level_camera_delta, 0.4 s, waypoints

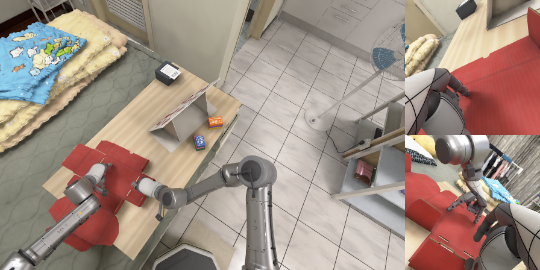R -177 947 149, -24 96 12, -86 -27 43, 18, tips 17 30 119, 16 80 124, 6 47 80, -11 44 71. L -378 1014 225, -1 100 0, -6 0 -100, 74, tips 9 11 132, 16 -112 134, 7 -47 80, -11 -44 71. Base. Camera 1140, 10 90 43, 99 -11 0

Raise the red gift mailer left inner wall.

R495505502500500501504t499495504i500500500m500500500r500500501 L499510499500500500485t501495501i501510503m500500500r500500500 B500500500
